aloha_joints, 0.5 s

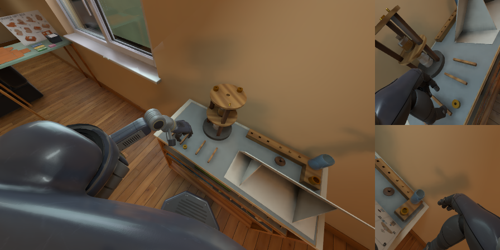R joints 86 57 -37 82 61 -95 -30, 392 -572 301, 0 0 -100, 100 0 0, 96, tips 15 -12 123, 21 106 124, 4 106 125, -13 107 122, -28 104 102. L joints 86 46 -105 115 51 -61 -11, 394 172 132, 0 0 -100, -74 67 0, 22, tips 15 -21 124, 15 -72 126, 6 -43 74, -10 -41 66, -21 -39 60. Torso joints 653. Base. Head 23 55. Camera 99 27 724, 53 23 -82, 39 -92 0
[1.502, 0.798, -1.838, 2.006, 0.891, -1.060, -0.197, 0.23, 0.015, -0.021, 0.124, 0.015, -0.072, 0.126, 0.006, -0.043, 0.074, -0.010, -0.041, 0.066, -0.021, -0.039, 0.060, 1.497, 1.000, -0.646, 1.438, 1.062, -1.664, -0.518, 1.00, 0.015, -0.012, 0.123, 0.021, 0.106, 0.124, 0.004, 0.106, 0.125, -0.013, 0.107, 0.122, -0.028, 0.104, 0.102, 0.653, 0.000, 0.000, 0.000, 0.403, 0.959]

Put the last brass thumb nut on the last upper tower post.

[1.575, 0.724, -2.016, 1.833, 0.828, -0.864, -0.306, 0.23, 0.015, -0.021, 0.124, 0.015, -0.072, 0.125, 0.006, -0.044, 0.073, -0.010, -0.041, 0.066, -0.021, -0.039, 0.060, 1.497, 1.000, -0.646, 1.438, 1.062, -1.664, -0.518, 1.00, 0.015, -0.012, 0.123, 0.021, 0.106, 0.124, 0.004, 0.106, 0.125, -0.013, 0.107, 0.122, -0.028, 0.104, 0.102, 0.653, 0.000, 0.000, 0.000, 0.402, 0.959]
